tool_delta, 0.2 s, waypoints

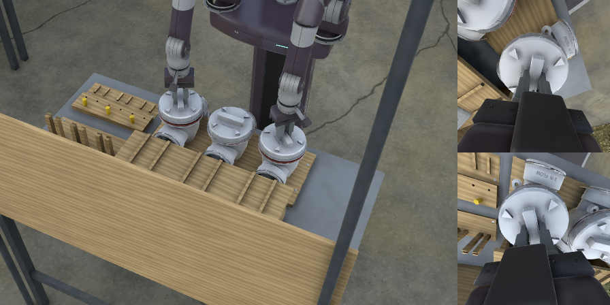R -122 1369 1416, 0 100 0, 100 0 5, 24. L 215 1369 1265, -1 100 0, 92 1 38, 20. Base. Camera 1559, 2 76 65, 100 -3 0

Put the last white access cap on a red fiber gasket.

R501499501500501524530 L501501503500499552481 B500500500
